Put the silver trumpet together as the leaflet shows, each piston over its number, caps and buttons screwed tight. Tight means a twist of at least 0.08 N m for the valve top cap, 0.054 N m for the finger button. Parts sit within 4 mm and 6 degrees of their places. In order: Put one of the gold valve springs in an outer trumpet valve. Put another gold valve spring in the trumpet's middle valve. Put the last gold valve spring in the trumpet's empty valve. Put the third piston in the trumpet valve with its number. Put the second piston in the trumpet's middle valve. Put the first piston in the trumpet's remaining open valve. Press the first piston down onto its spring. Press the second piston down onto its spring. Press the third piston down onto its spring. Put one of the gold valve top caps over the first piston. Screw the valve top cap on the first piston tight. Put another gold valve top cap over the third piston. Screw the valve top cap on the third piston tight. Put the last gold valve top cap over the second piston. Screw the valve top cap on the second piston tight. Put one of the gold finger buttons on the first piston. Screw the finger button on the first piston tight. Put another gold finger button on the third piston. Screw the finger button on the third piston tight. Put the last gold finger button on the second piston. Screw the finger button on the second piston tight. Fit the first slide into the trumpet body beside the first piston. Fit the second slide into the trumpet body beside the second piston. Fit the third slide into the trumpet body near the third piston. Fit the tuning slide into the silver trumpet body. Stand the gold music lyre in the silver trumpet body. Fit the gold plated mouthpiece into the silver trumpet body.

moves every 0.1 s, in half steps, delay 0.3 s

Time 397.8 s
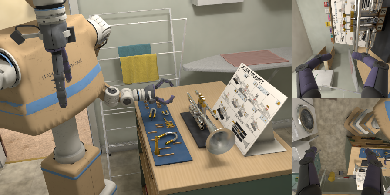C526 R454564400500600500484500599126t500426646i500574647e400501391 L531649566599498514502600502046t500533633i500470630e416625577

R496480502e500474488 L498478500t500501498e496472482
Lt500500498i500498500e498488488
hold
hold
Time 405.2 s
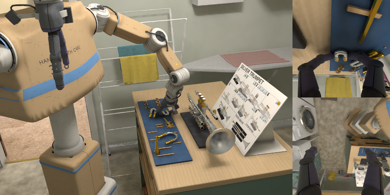C526 R455557400500600500484500599126t500426646i500574647e400493389 L520697588482588544407500463034t500525630i500474630e510590574

hold
Lt500496499i500505499
Lt500498500i500502500
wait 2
L498488500
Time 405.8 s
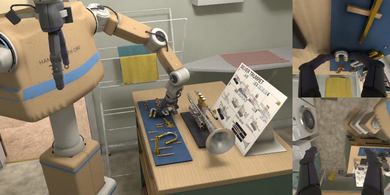C526 R455557400500600500484500599126t500426646i500574647e400493389 L520697588482588544407500463032t500525629i500476630e510590574

L498478500
L498464500496502498500
L498454500492506496500
L498452496476518492500t500497499i500504499
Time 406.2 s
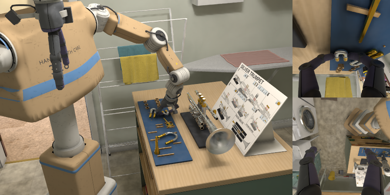C526 R455557400500600500484500599126t500426646i500574647e400493389 L520695588482588544407500463033t500525630i500476630e510589575

L500452492460528489500i500505499
L502450486454534485500t500496499i500506498
L504450480456536481500i500507498
L504452476456538479500t500496498
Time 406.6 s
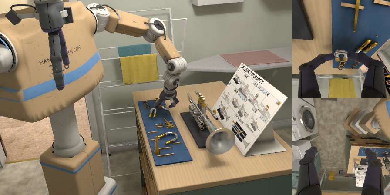C526 R455557400500600500484500599126t500426646i500574647e400493389 L521686587492595530403500475032t500525630i500476630e506577592

L506452472456538475500t500495498i500508497
L508456472458536473500
L510456472459536469500i500508497
L512456472461536465500
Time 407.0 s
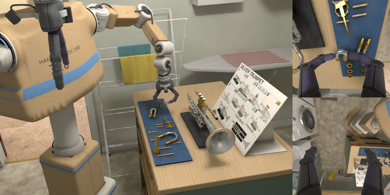C526 R454557400500600500484500599126t500426646i500574647e400493389 L523675581514599494401514503031t500524630i500476630e490565611

L512456472461536463500
L509460470463536461500
L509460468465534457500
L511462468467530455500
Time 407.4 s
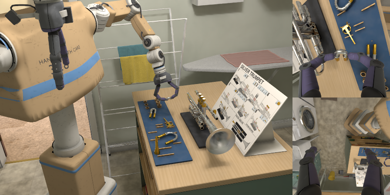C526 R454557400500600500484500599126t500426646i500574647e400493389 L526668575529589466409537519031t500524630i500476630e479559618

L513464468469528453500
L513466468469526453500
L511466468469524451500
L511468464471522446500e541584463
